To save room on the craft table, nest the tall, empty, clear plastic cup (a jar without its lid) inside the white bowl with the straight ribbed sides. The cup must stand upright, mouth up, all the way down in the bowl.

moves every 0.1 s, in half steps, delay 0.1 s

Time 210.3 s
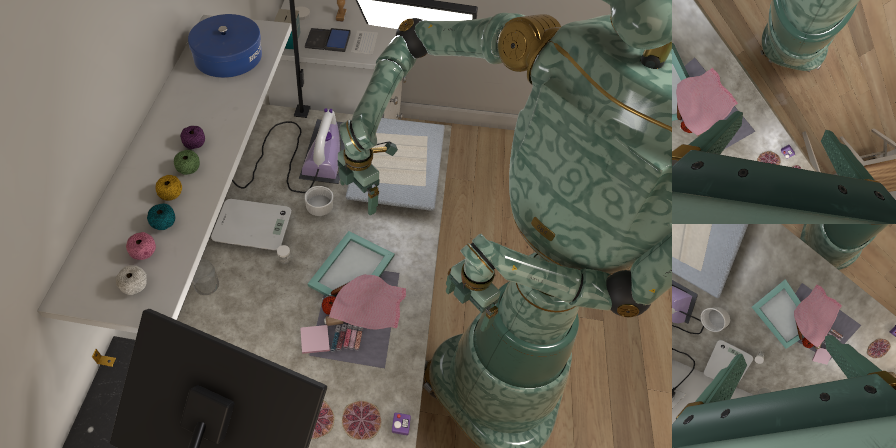C553 R505792494500600500557500418110e540718555 L569812423500600499557500418110e638762404

hold
Le493498480
Le483490447
L501500498e473482425
Le469476421
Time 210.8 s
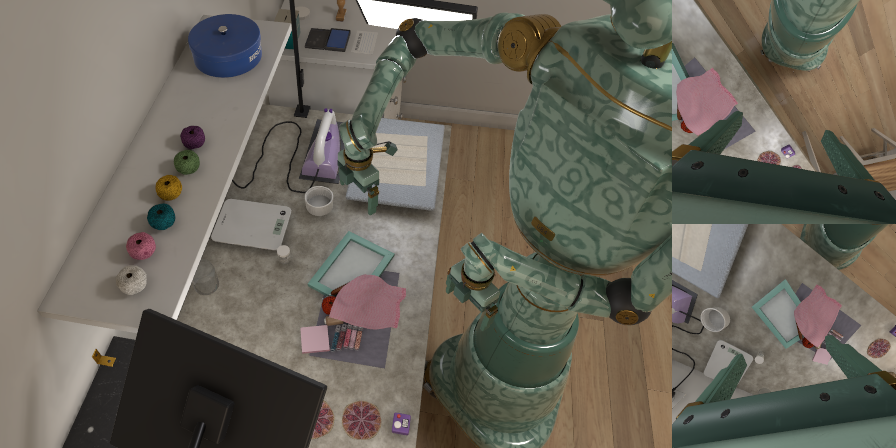C553 R505793494500600500557500418110e540718555 L569812423500600499557499418110e637761399

L503500499e463470423
R502498501 L503500499e458462430
L503500499e456456435
L503500497501500498500e451450442
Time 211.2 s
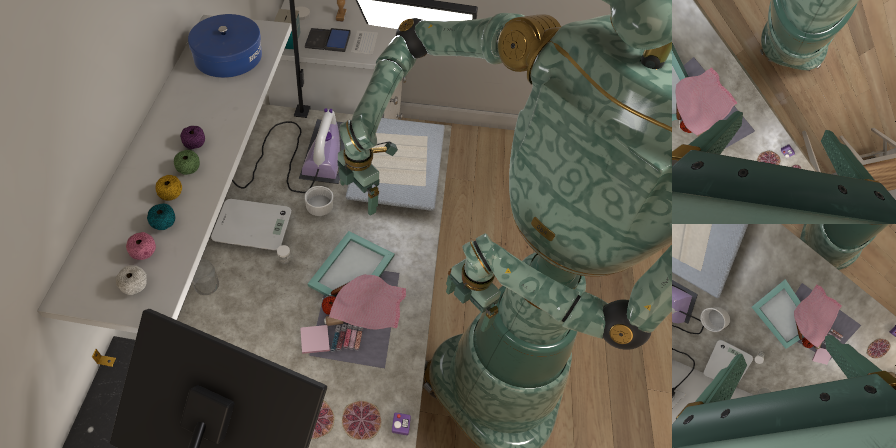C553 R505792494500600500557500418110e540718555 L569812423499600499557500418110e629754383

Le449444447
R496496498499502502500 L500494496e451444457
R485486494497506507500 L497474488499500502500e469456465
R471472487496510514500 L492450479496500505500
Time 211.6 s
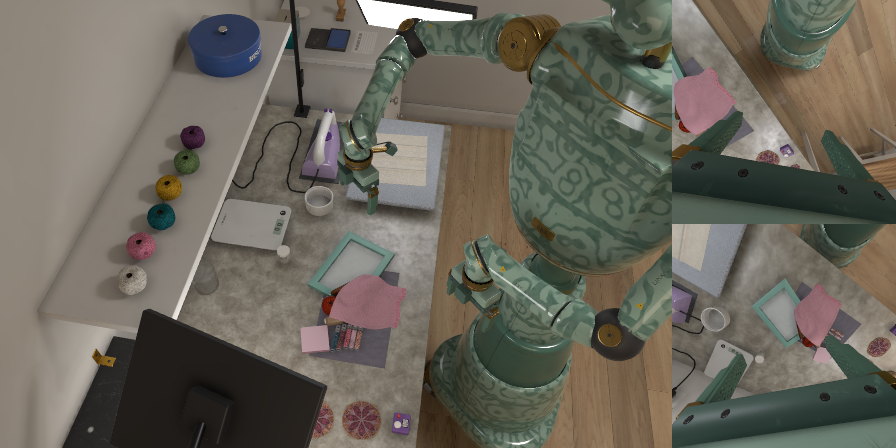C553 R504792494498600500556501417110e540718555 L568811422499600499557499418110e618743373

R457456479496516520500 L486426468494500508500
R444444474493520525500 L481410459493500510500
R440442472493520527500 L480404456493500510500
R439442474492522529500 L480402456492500509500
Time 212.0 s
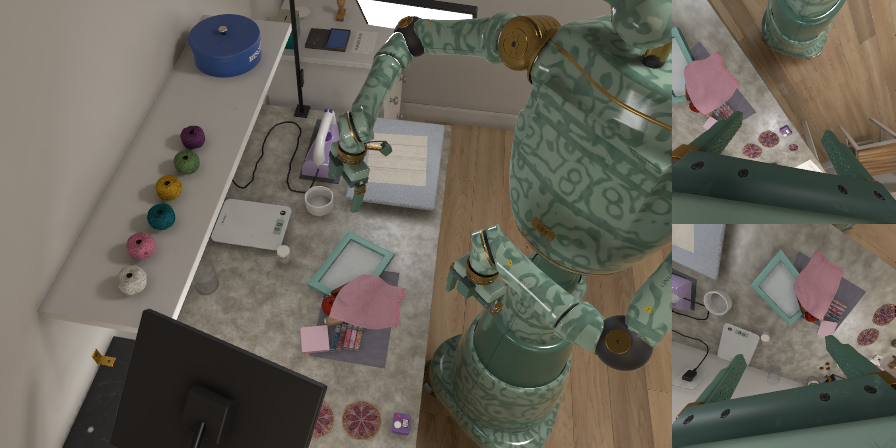C553 R494782490482598497544505411110e538716554 L565794415492600495557500418110e616735364

R441442475492522529500 L480402456491500511500
R441442475492522529500 L480400456491500511500
R441442475492520529500 L480400456492500509500
R441440475493520527500 L479402458492500509500
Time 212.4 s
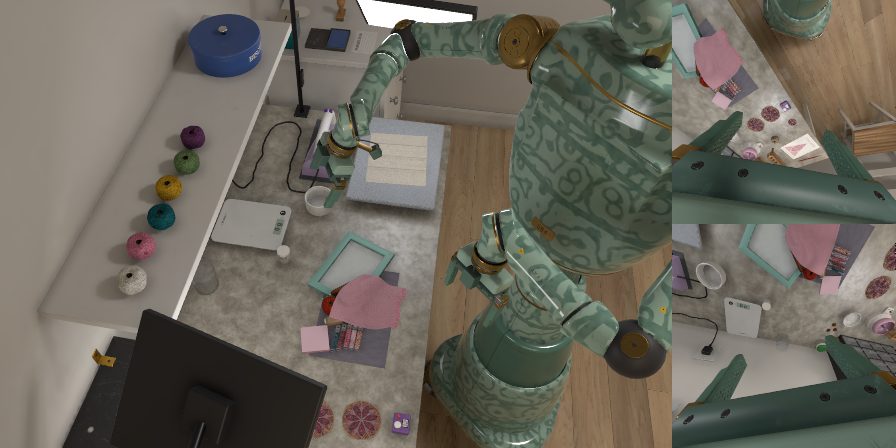C553 R481770484461592496527508404110e536717551 L561773406483598489557500418110e613723355

R441440475493522527500 L479402458491500511500
R440440477492522529500 L480400456491500511500e498436473
R443440476494520530500 L480402456493500510500e501438477
R443438476494522530500 L480402456493500510500e502434479
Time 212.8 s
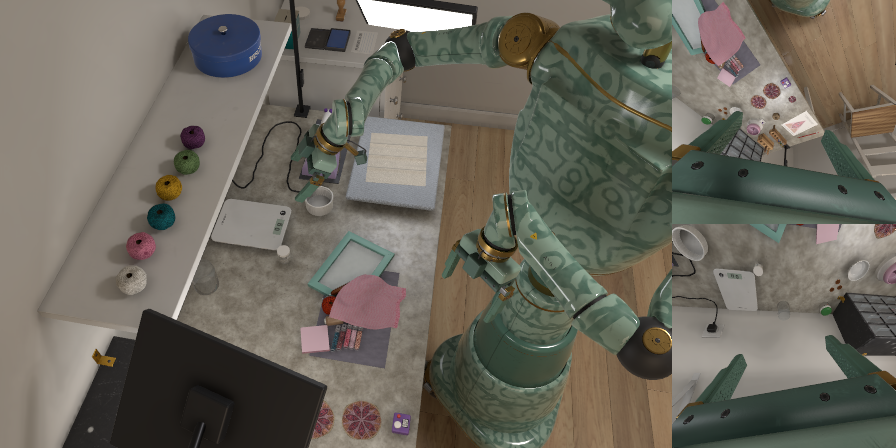C553 R468757479443582499510506401110e532719545 L556751396475595483557500418110e612708349

R443438476492522529500 L480402456491500511500e503432482
R446440479493520527500 L481404459491500511500e507436483
R455450483494516524500 L484420467494500508500e507454490
R467462486497512518500 L489440476495500507500
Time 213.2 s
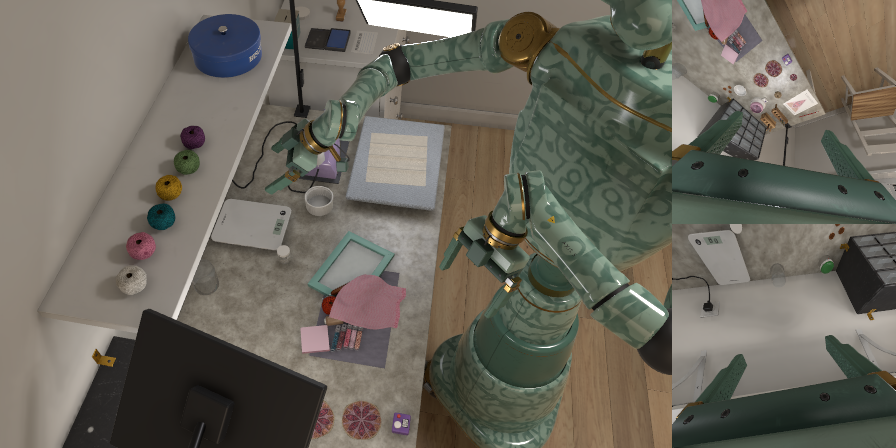C553 R455744475428569506493502400110e528722535 L552730387467592478557500418110e613694344

R483480493498506510500 L495468487
hold
hold
hold
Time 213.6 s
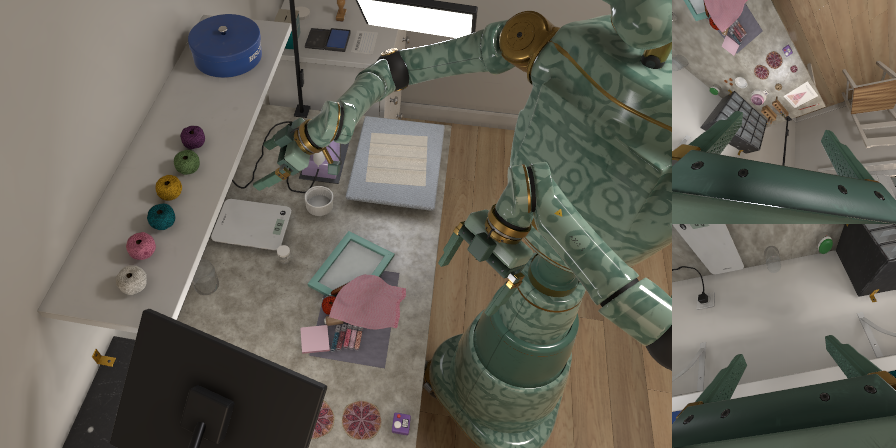C553 R452740473424564508489500401110e527722531 L550724385465591476557500418110e614689343

hold
hold
R500504500e502510496 L500504500
R500510500e502520494 L500510500e503492497
R500516500e503530493 L502516501e504488495
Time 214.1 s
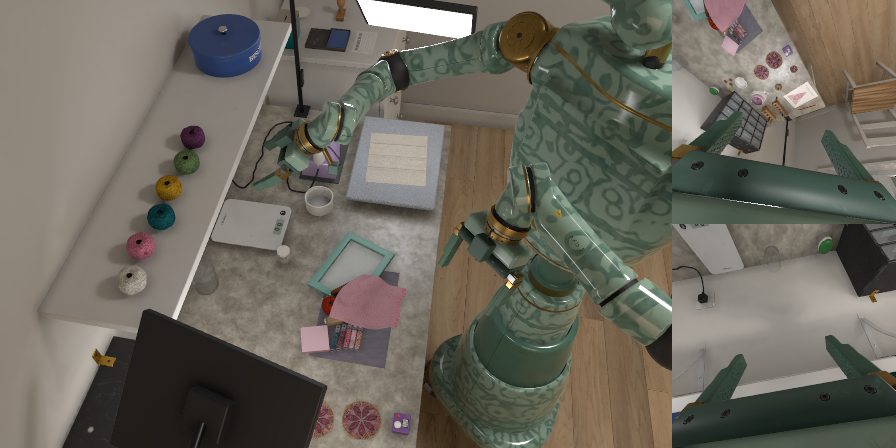C553 R452741473424564508489500401110e527723531 L550725385465591476557500418110e614689343

R500522500e503536493 L501520498e503496497
R502528501e505542493 L501528498e503506497
R502534501e505546493 L500534500e502514496
R500540500e503550493 L502540501e501520498
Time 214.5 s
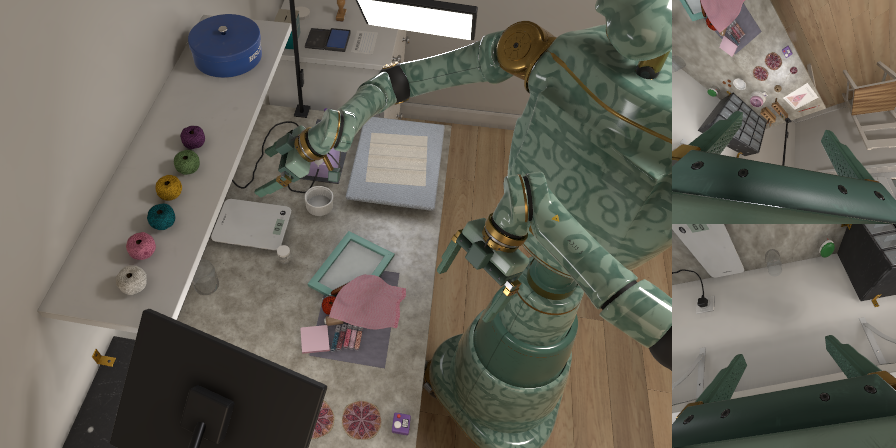C553 R452747473424565508489500401110e528731529 L550731385465591476557500418110e615689343

R500546500e502554494 L502546501e501526498
R500550500e504558495 L500550500e501530498
R502550501e505556493 L500550500e499532497
R502544501e502552494 L501544498e499530497
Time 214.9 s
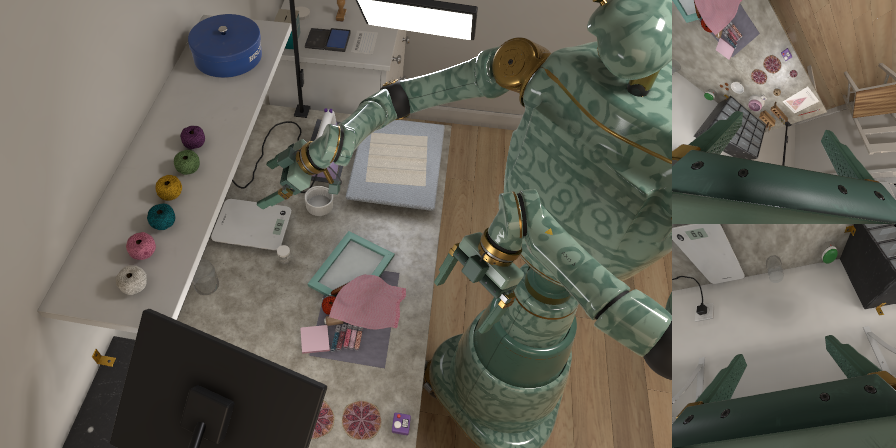C553 R452757473424565508490500401110e529742528 L550742385465591476557500418110e615694342

R502542501e502550494 L503542499e499530497
R500538500e501548494 L502538501e498530499
R500536500e500546496 L500536500e496530498
R500540500e500548496 L502540501e496532498
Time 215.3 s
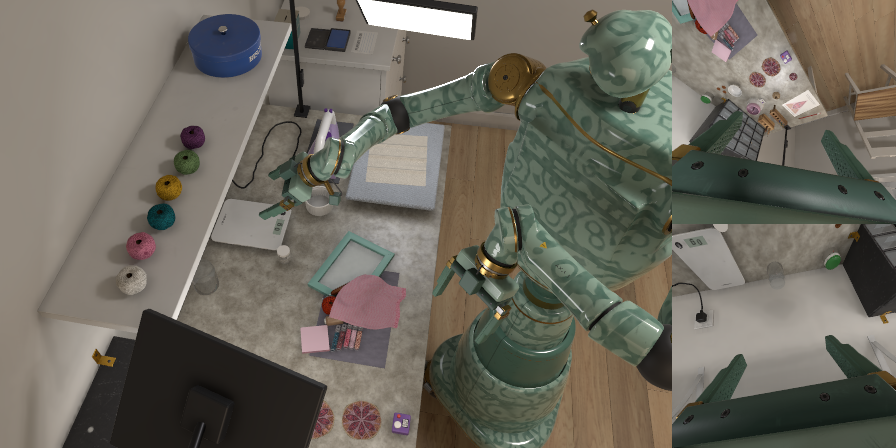C553 R452766473424565508489500401110e530753527 L550751385465591476557500418110e614701342

R500544500e501550494 L502542501e496532498
R500540500e501548494 L500540500e496532498
R503538499e500546496 L500538500e496532498
R502540501e500546496 L500540500e496532498
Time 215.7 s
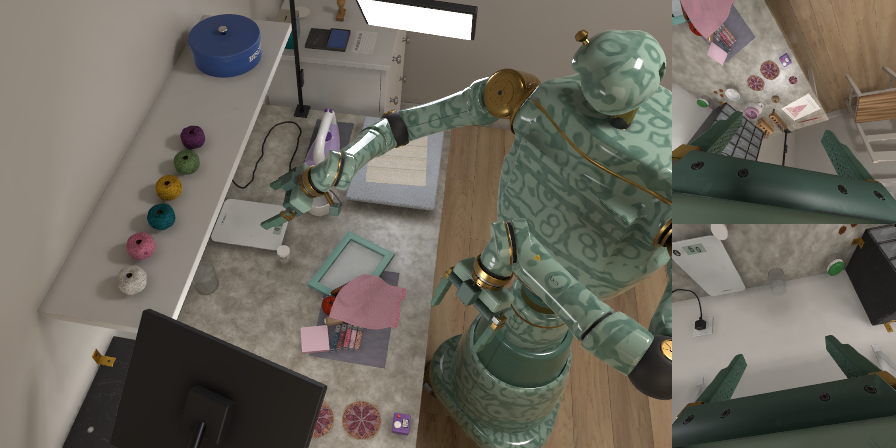C553 R452776473424565508490500401110e530764526 L550760385465591476557500418110e614708341

R502542501e500550496 L502542501e496532498
R500544500e501552494 L502544501e494534498
R500540500e501550494 L500540500e494532498
R500538500e498548495 L500540500e494532498
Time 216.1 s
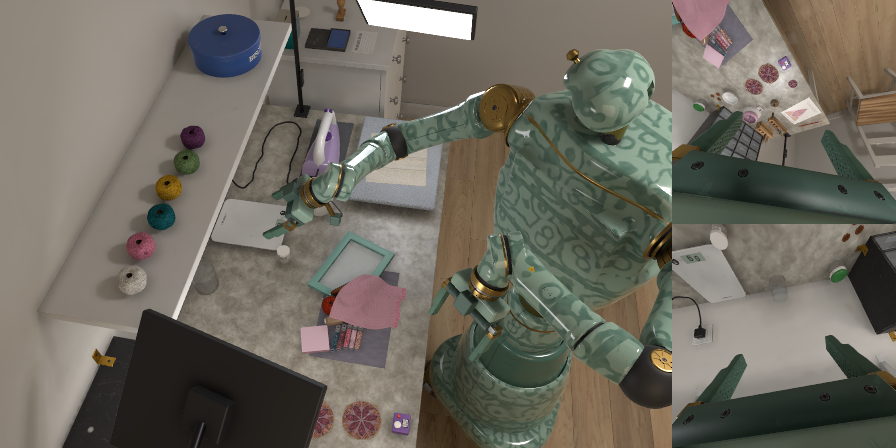C553 R452785473424565508490500401110e530775526 L550769385465591476557500418110e613715341

R502544501e498550495 L502542501e494534498
R500544500e501552494 L502542501e495534496
R500538500e499550493 L500540500e495532496
R502542501e499550493 L501542498e493534497
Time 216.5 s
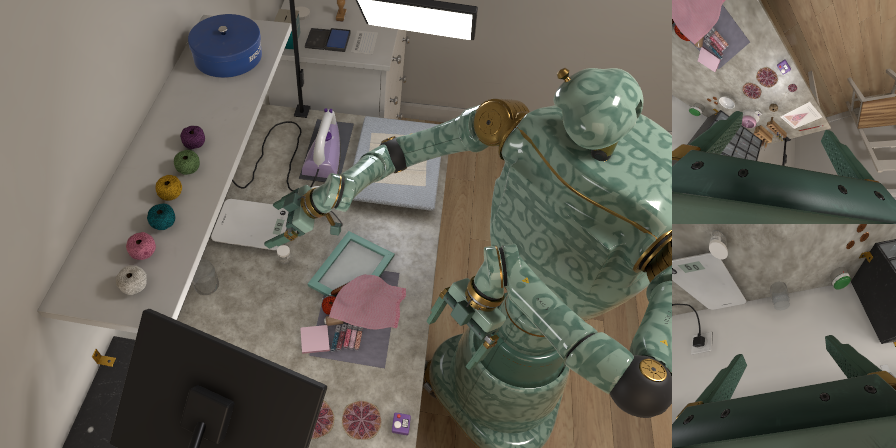C553 R452794473424565508490500401110e530786525 L550778385465591476557500418110e612723340

R502542501e499550493 L500542500e493534497
R500538500e499548493 L500538500e493532497
R500538500e499548493 L502538501501500498500e493532497
R500542500e499550493 L502540501e493532497
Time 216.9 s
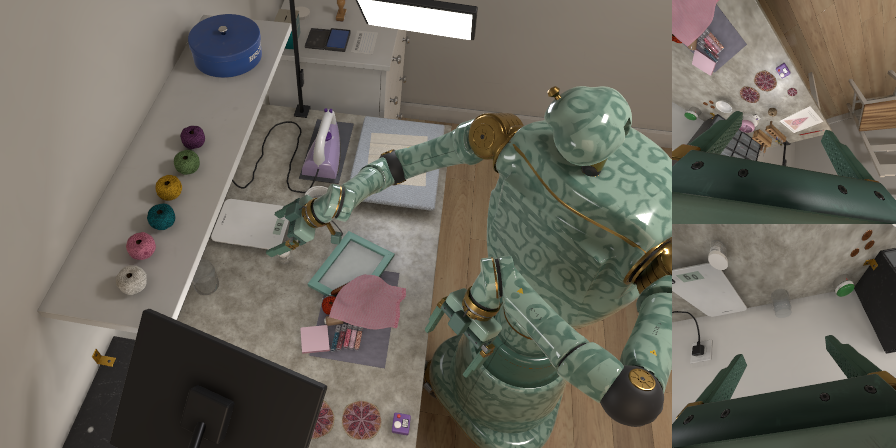C553 R452803473424565508490500401110e530797524 L550787385465591476557500418110e610730339

R500544500e499552493 L500542500e491534496
R502542501e499554491 L500544500e491534496
R502542501e499554491 L500542500e491532496
R502542501e499554491 L503542499e491532496
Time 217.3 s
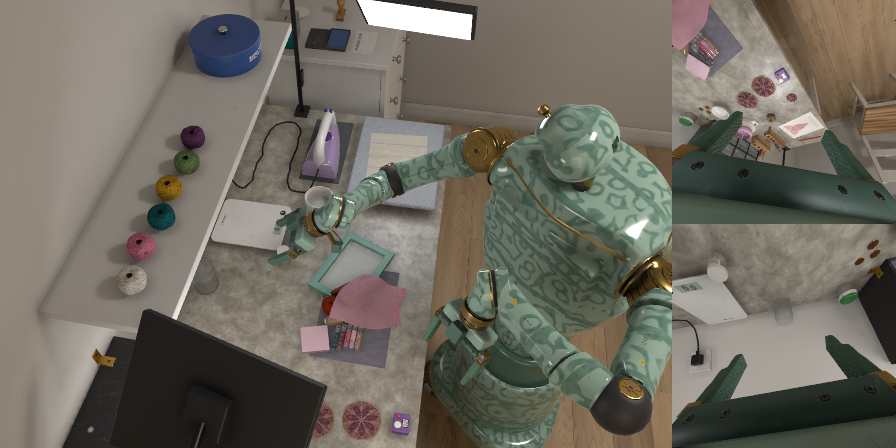C553 R452813473424565508490500401110e530808522 L550797385466591477557500418110e608737338

R499540502500502500500e498552490 L503540499e492532494
R500542500e499552491 L500540500e491532496
R500538500e500552489 L500538500e488528497
R502538501e502554490 L502540501e488528497
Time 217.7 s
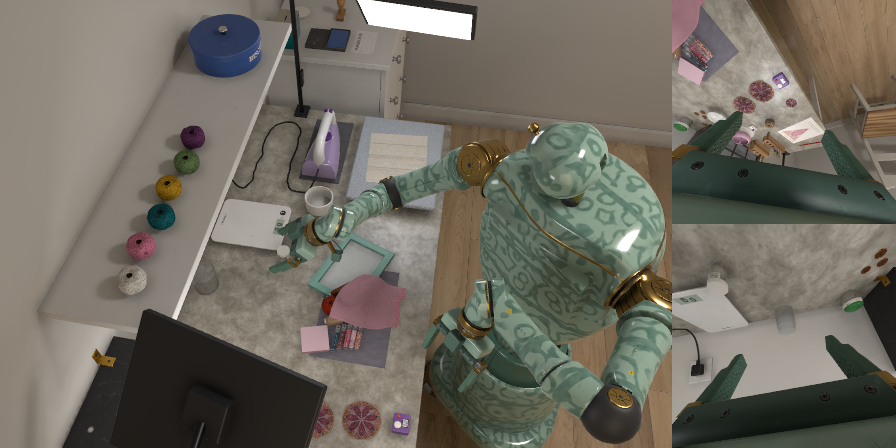C553 R452822473424565509489500401110e530820521 L550806385466591477557500418110e607744337

R502538501e500552489 L502538501e489528495
R500538500e500554489 L500538500e488528497
R500540500e502556486 L500540500e488526497
R500540500e504558485 L502540501e488524497
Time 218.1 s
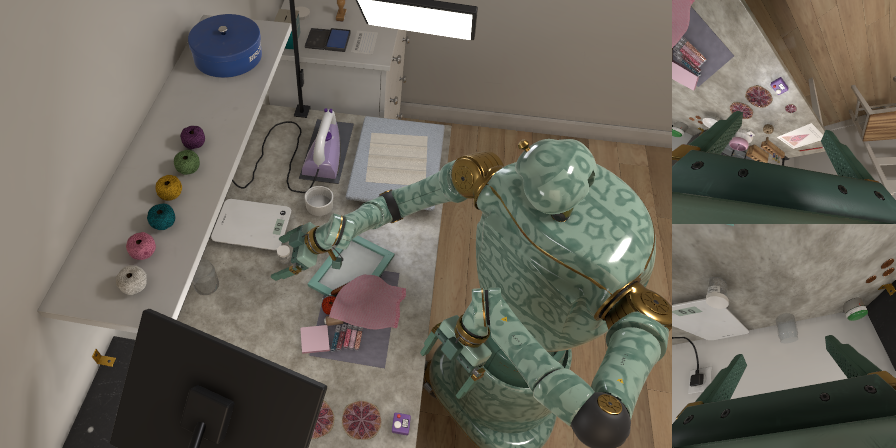C553 R452830473424565509489500401110e530831519 L550815385466591477557500418110e604750336

R502536501e503558482 L502536501e490522498
R501530503e502558479 L502532501500498500500e489520500
R502524501e499556476 L502526501e491514501
R500518500e503544477 L502518501499500502500e495506502
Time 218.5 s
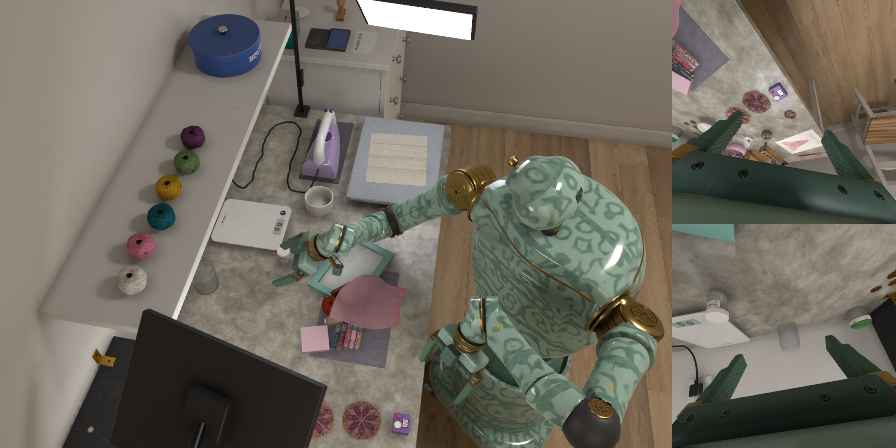C553 R452838473424565508489500401110e531844515 L550822385466591476557500418110e602755336

R500510500e508530477 L502512501e498498504
R501504503e510518482 Le500494504
R504502502e508510491
Re503504497
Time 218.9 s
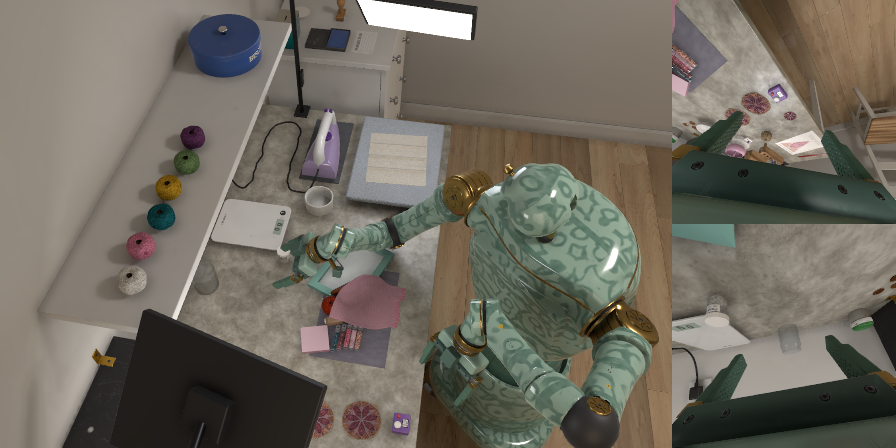C553 R452840473424565508489500401110e531851510 L550824385465591476557500418110e601755336

hold
hold
R496500500
R480500502499500502500
R459500504
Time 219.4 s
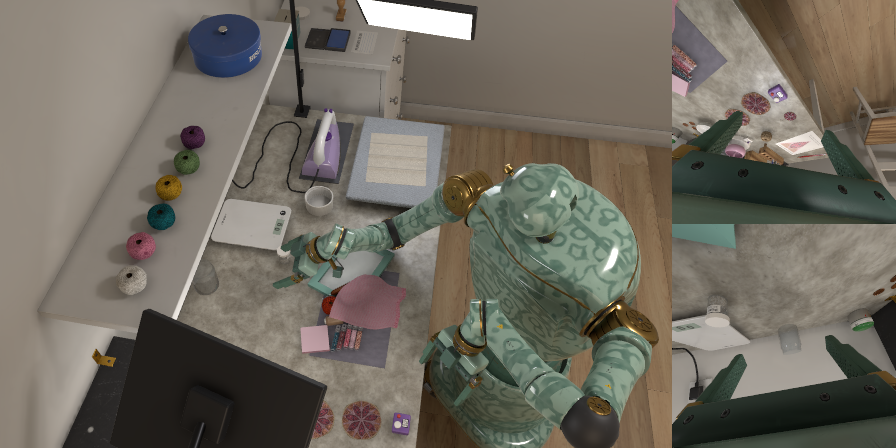C553 R452840473424565509489500401110e531851509 L550825385465591476557500418110e601755336

R439500506
R423498508
R414498509
R414498509
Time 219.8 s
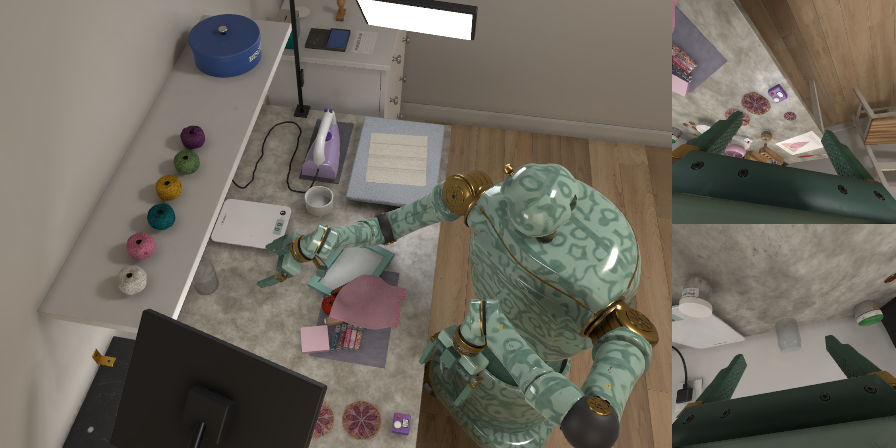C553 R439840475424564509489500401110e525846510 L550825385465591476557500418110e601755336

R415498509
R418498508
R430498507
R444498504499498502500
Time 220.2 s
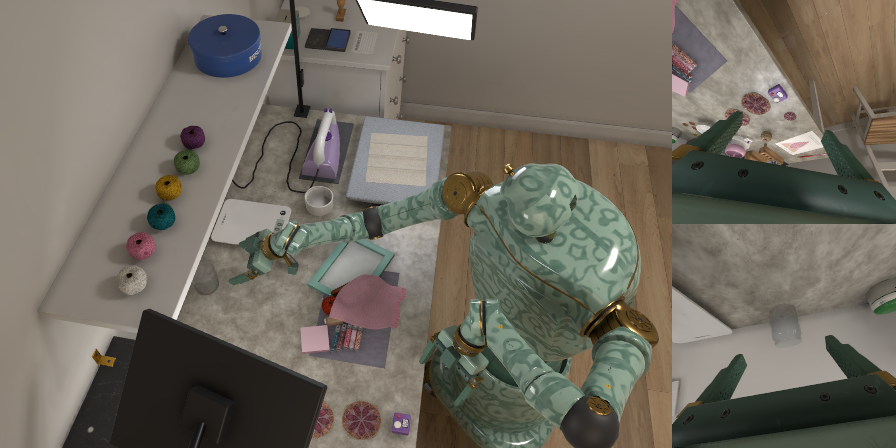C553 R420840477424565509488500401110e516837508 L550825385465591476557500418110e601755336

R462496503
R480496502
R491498501
hold
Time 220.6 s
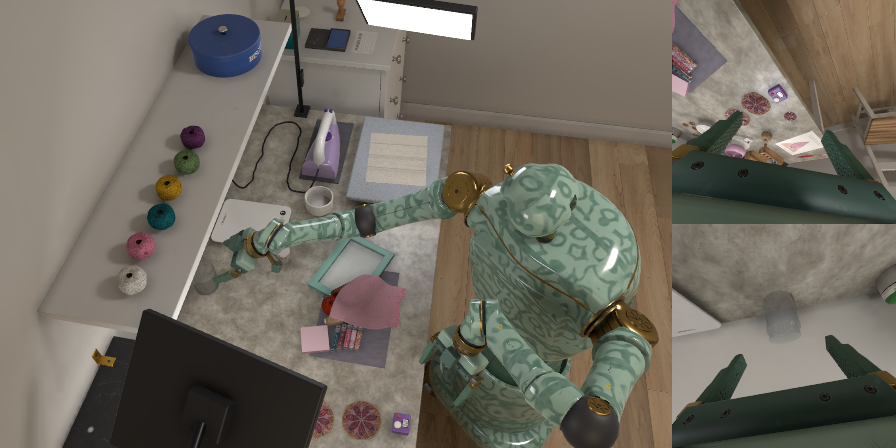C553 R411840478424564508489500401110e512833506 L550825385465591476557500418110e601755336

hold
hold
Re496490515
Re489474535
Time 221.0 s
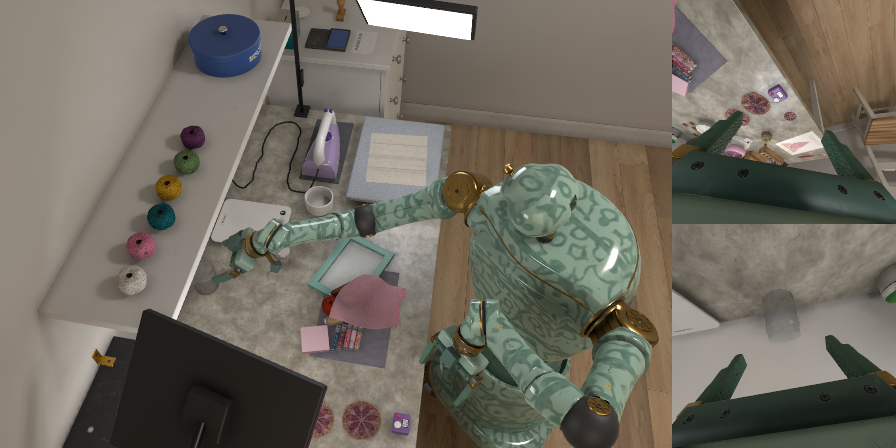C553 R411840478424564508489499401110e511832506 L550825385465591476557500418110e601755336

Re486462544
Re486458542
Re488456538
R501500498e488454534
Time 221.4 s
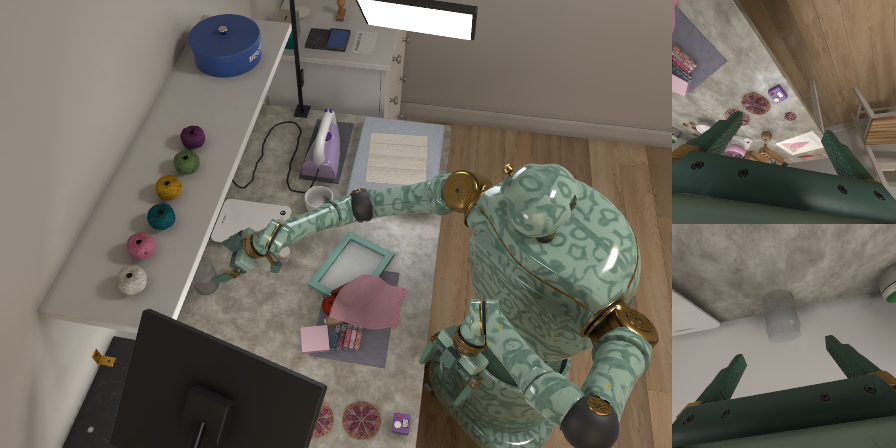C553 R411840478423564508489500401110e509825514 L550825385465591476557500418110e601755336

Re488454528
Re490454524
Re492462518
hold
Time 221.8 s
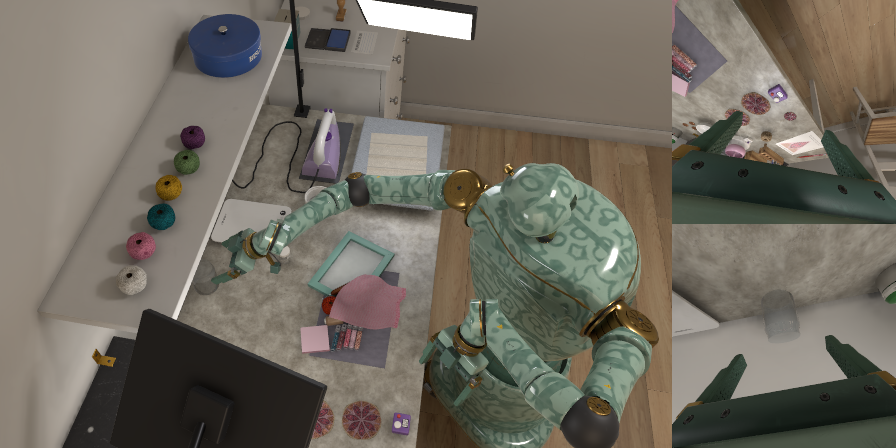C553 R411840478423564509489500401110e506815521 L550825385465591476557500418110e601755336

R502500501
hold
hold
hold
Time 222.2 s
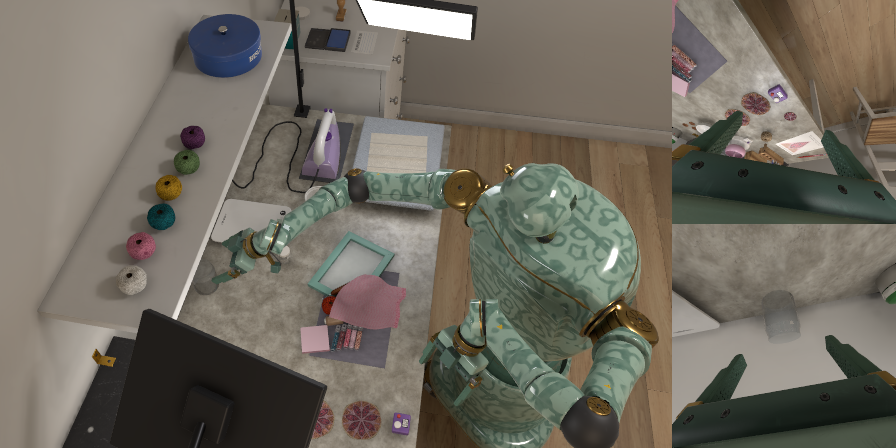C553 R411840478423564508489499401110e506813522 L550825385465591476557500418110e601755336

R488510502
R474524504
R462536503
R455544504503500499500
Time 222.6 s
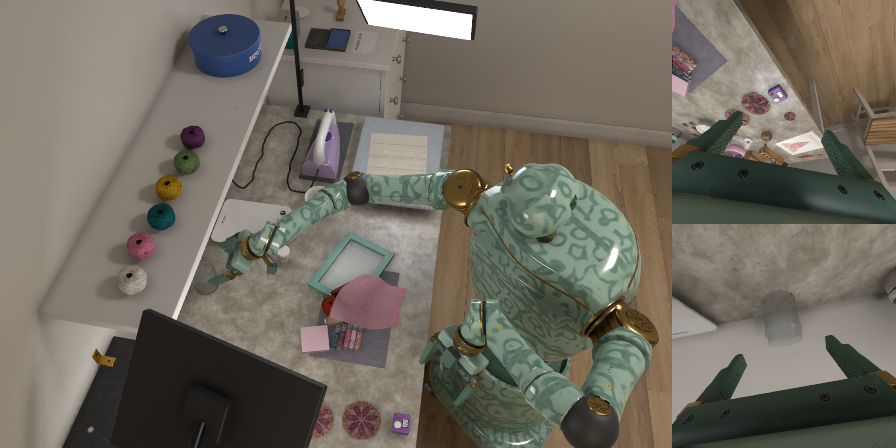C553 R407844478424564508489499401110e506814520 L550825385465591476557500418110e601755336

R453546504
R453544504
R462536503
R471526503
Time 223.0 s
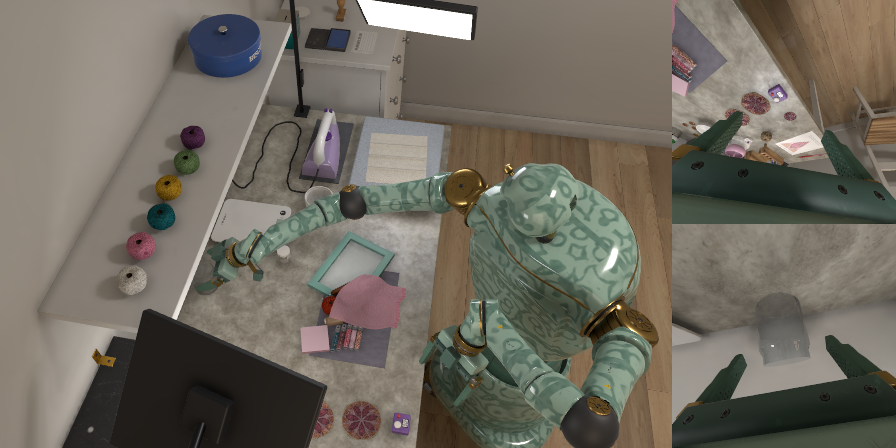C553 R397854480424565509489501401110e503815509 L550825385465591476557500418110e601755336

R482516501
R489508500
hold
hold
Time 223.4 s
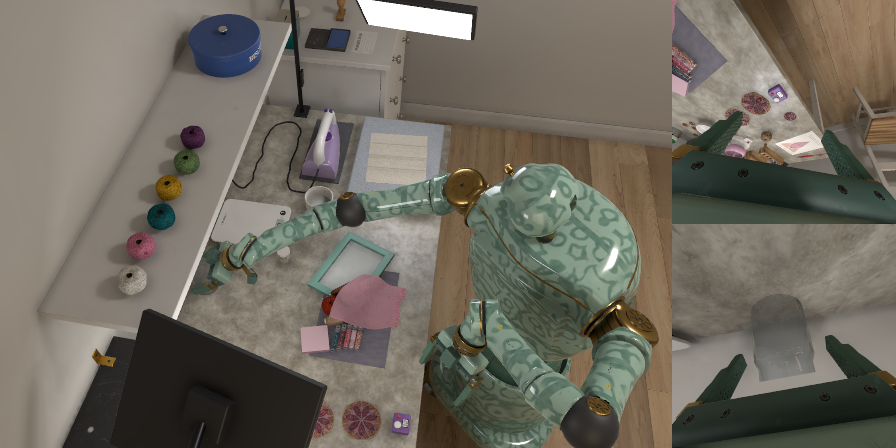C553 R393858480424565509489501401110e502815502 L550825385465591476557500418110e601755336

hold
R502498501500500500460
R500498500500500500460
R500498500499500502460
R500498500499500502481
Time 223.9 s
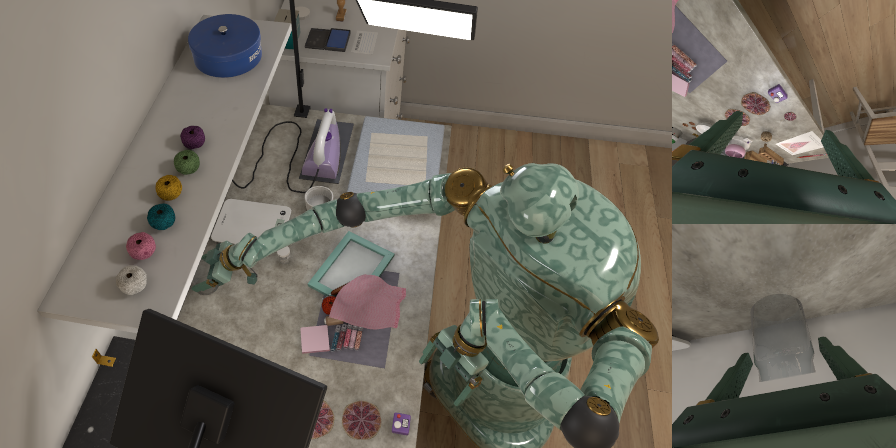C553 R393858480424564509489501401077e502815502 L550825385465591476557500418110e601755336

R502500501
hold
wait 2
R505478504
R510452511
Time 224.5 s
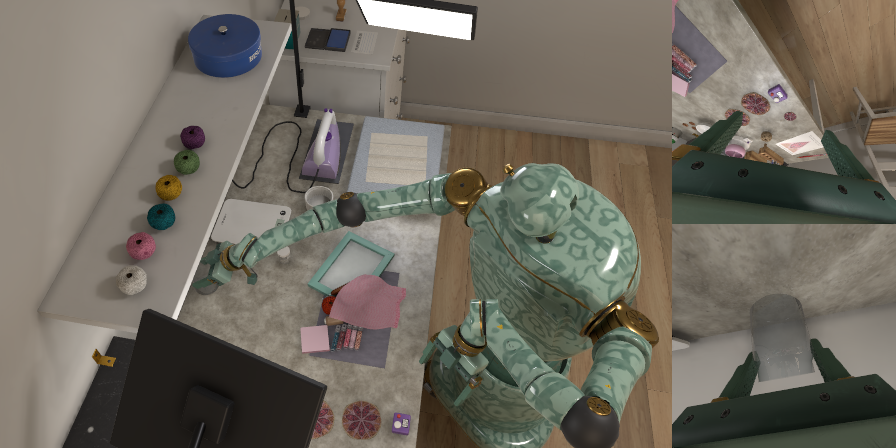C553 R393858480424564509489501401070e502815502 L550825385465591476557500418110e601755336

R521426522498502499500e502478555
R533414534500504500500
R550426550501506498500
R564446564501508498500
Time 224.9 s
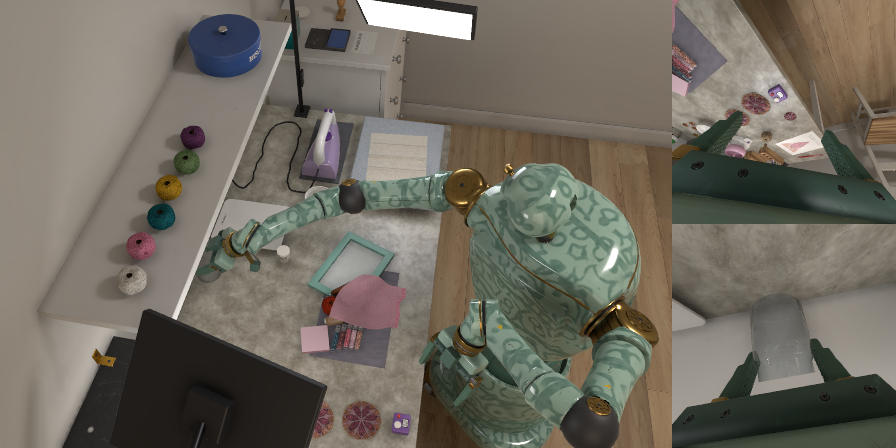C553 R397844484424564510488500401070e503812514 L550825385465591476557500418110e601755336

R572470575498508499500
R577488579498508499500
R579498580501508498500 L502498501
R580500578501508498500
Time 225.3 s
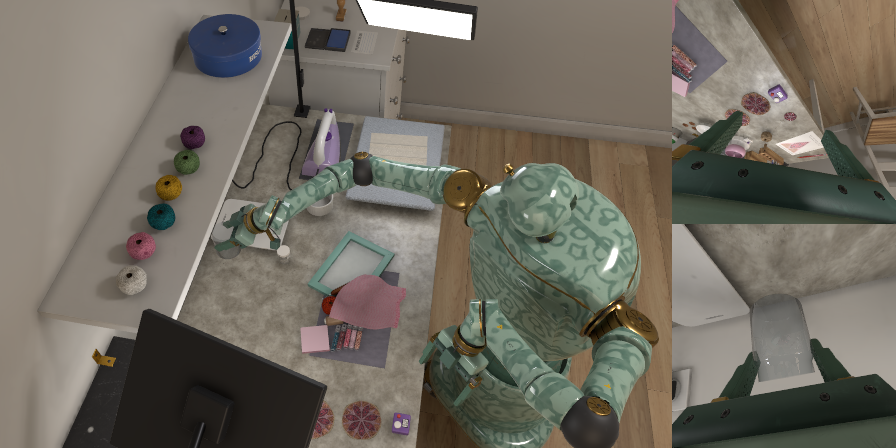C553 R413836499424564514482500402070e511807535 L550825385465591476557500418110e601755336

R580500578499508497500
R581500580499508497500
R582500579499508497500
R580498578499508497500e563394540
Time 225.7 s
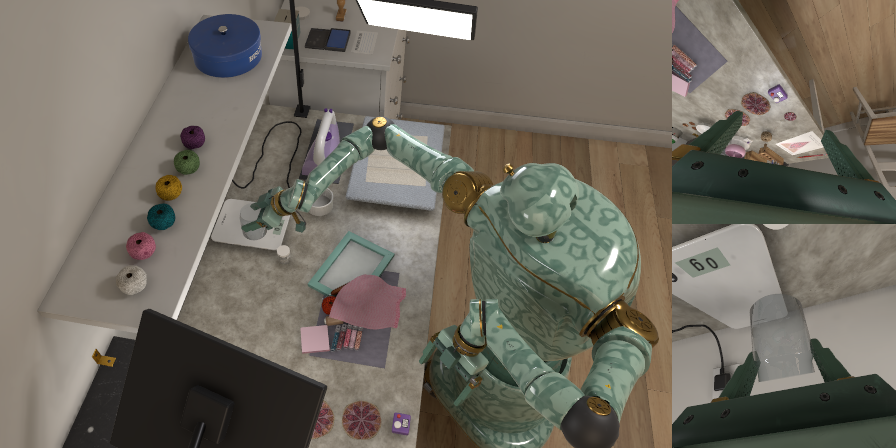C553 R430836515425564518477500403070e524789553 L550825385465591476557500418110e601755336

R581498580499508497500
R581500580501510498500
R581500580501510498500
R579500580498508499500
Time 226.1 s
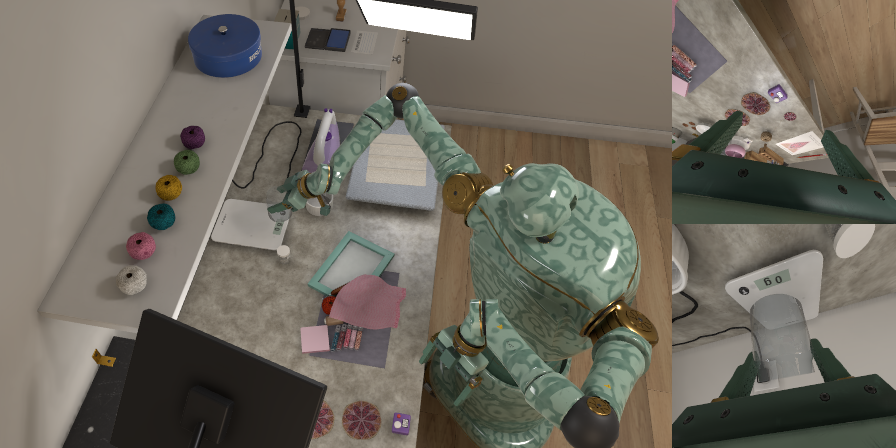C553 R447836532427564522471500404070e538768560 L550825385465591476557500418110e601755336

R580502578498506499500
R579508575501506498500
R565512563
R548516547500502500500
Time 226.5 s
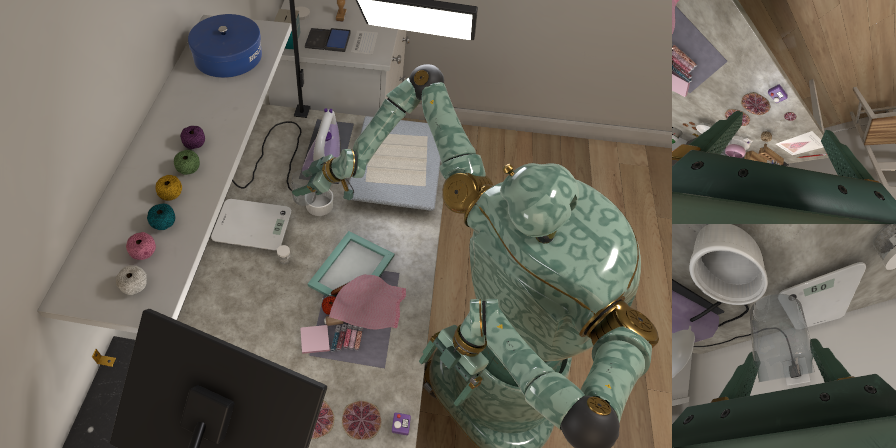C553 R464837548428565525467500406070e553756562 L551825385465591476557500418110e601755336

R531514529
R518510519
R509506510
R505502504
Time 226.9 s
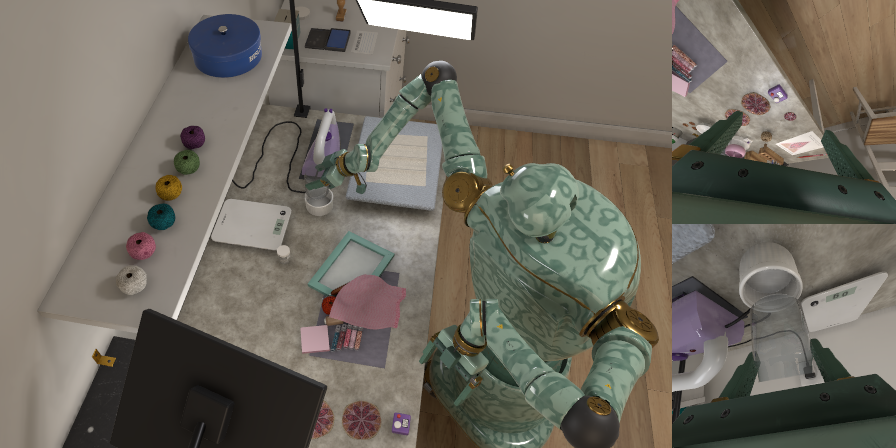C553 R472840555428565526466500406070e559755563 L550825385465591476557500418110e601755336

hold
hold
hold
R501506498
R502516496
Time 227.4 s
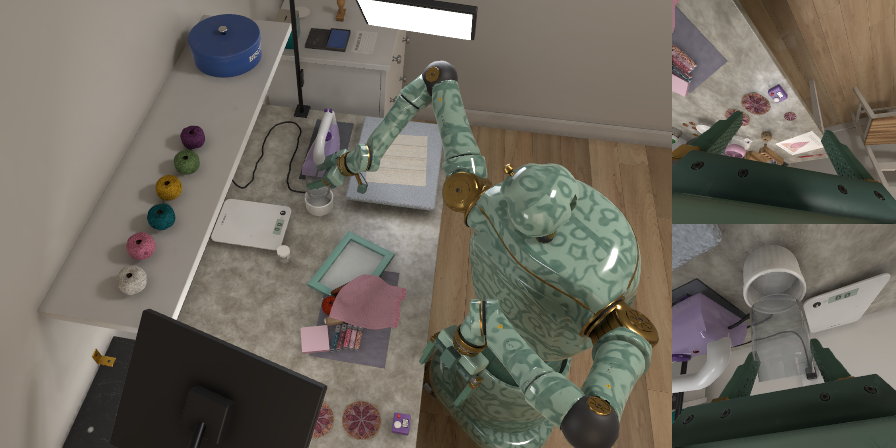C553 R473841555428565526466500406070e560755563 L550825385465591476557500418110e601755336

R502524496
R503528499
R503530499
R501530498
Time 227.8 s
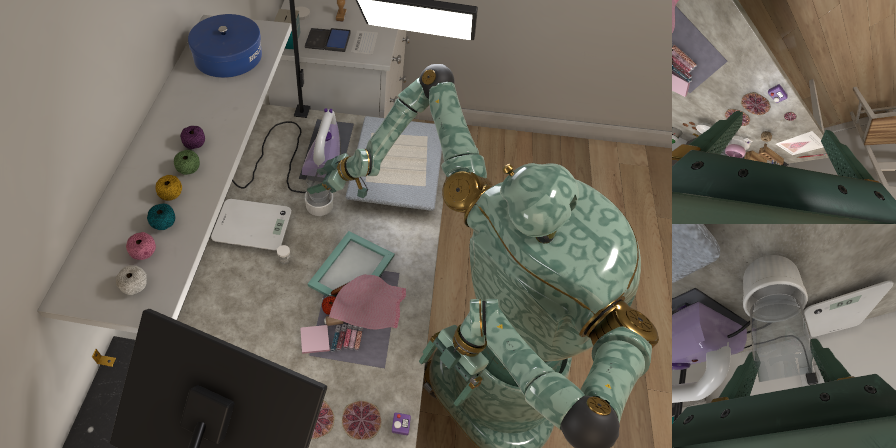C553 R473846555428565526466500406070e558759564 L550825385465591476557500418110e601755336

R500530500
R502528501
R503522499
R503516499
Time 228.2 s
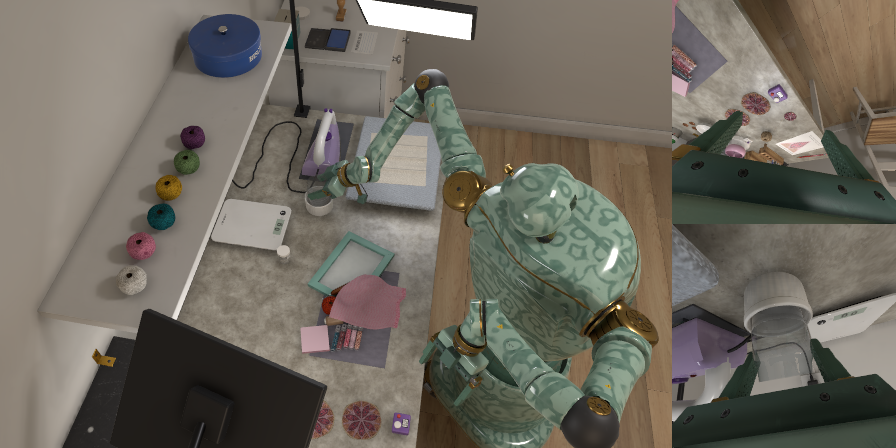C553 R473852555428565526466500406070e555764566 L550825385465591476557500418110e601755336

R500512500
R500508500
R502504501
hold
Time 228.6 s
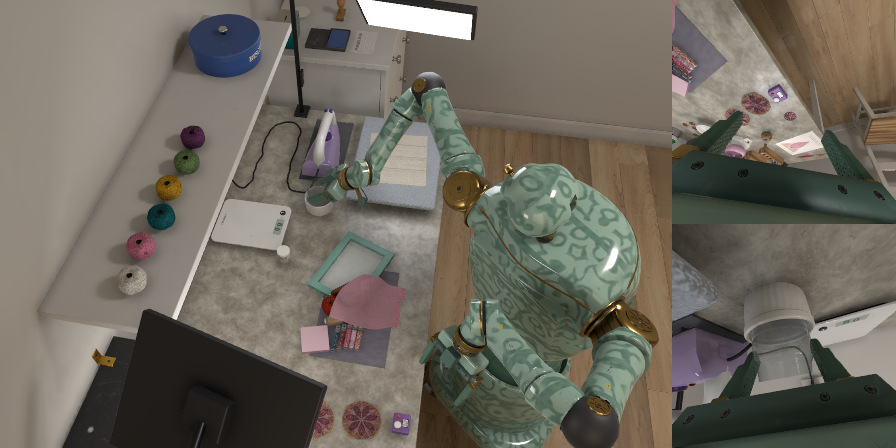C553 R473855555428564526466500406070e554766566 L550825385465591476557500418110e601755336

hold
R502502501498500499540
hold
hold
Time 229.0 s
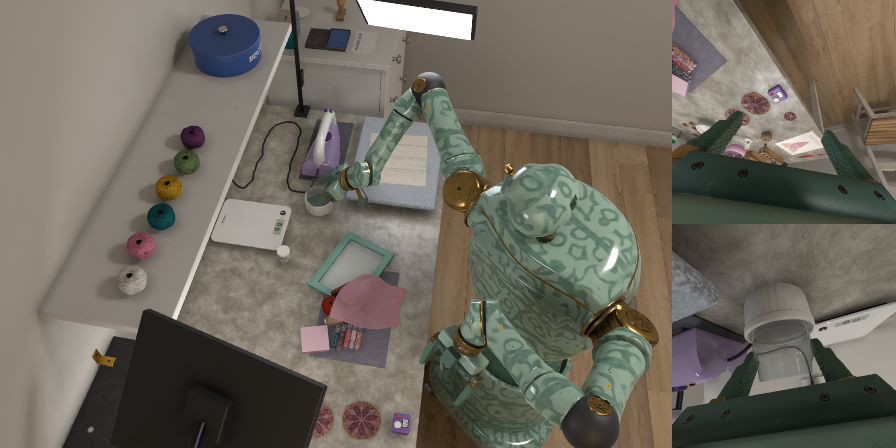C553 R473856555428565526466500406088e554766566 L550825385465591476557500418110e601755336

hold
R502496501
R504480500
R510460498
